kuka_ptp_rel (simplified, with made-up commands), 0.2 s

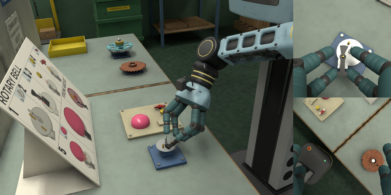R joints -10 95 40 141 -71 79 -72, 359 -218 336, 34 27 -90, 62 -79 0, 112, tips 19 -66 131, 19 66 131, -19 66 131, -19 -66 131. L joints 76 49 -106 113 -151 74 15, 518 217 67, 59 21 -78, 37 -93 3, 22, tips 19 19 131, 19 -19 131, -19 -13 130, -19 14 130. Torso joints 723. Base. Camera 782 702 480, -31 -82 -48, -92 39 -6

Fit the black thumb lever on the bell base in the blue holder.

L: GRIP(21.6)
L: SET_middle({middle_x 0.0, middle_y -7.5, middle_z 2.8})
L: SET_ring({ring_x 0.0, ring_y 8.4, ring_z 2.7})
